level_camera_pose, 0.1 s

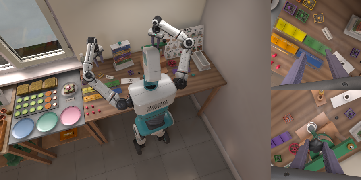R 126 1027 1133, 0 100 -1, -88 1 48, 35. L -384 1082 1000, 0 100 0, 57 0 82, 53. Base. Camera 1391, -5 84 54, 100 5 0
R532757533500600499412501548035 L404771500500600500557500582053 B500500500

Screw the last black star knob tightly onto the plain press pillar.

R522757539500600500401500517029
